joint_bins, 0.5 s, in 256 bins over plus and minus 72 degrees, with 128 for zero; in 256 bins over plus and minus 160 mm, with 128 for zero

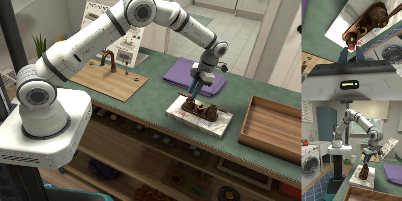R joints -27 51 73 1 74 3, 587 276 116, -28 -13 -95, 41 -91 0, 26. Torso joints 579. Base. Camera 461 -622 753, -5 79 -61, 99 10 6

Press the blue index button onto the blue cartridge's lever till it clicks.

125 120 134 129 128 131 60 128 128 128 128
